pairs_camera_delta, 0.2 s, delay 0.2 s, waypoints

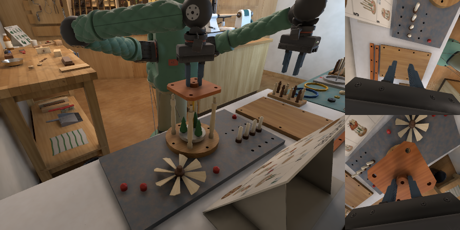R 72 -110 638, 2 86 50, -98 11 -15, 29. L 436 -164 702, 2 87 50, -55 -41 73, 31. Camera 1287, -2 -87 -50

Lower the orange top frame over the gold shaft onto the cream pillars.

R: position x=+0 y=+16 z=+10 rotation rx=-0.1 ry=+0.0 rz=+0.0 grip=-29 | L: position x=-1 y=+0 z=+0 rotation rx=+0.3 ry=-0.3 rz=+0.3
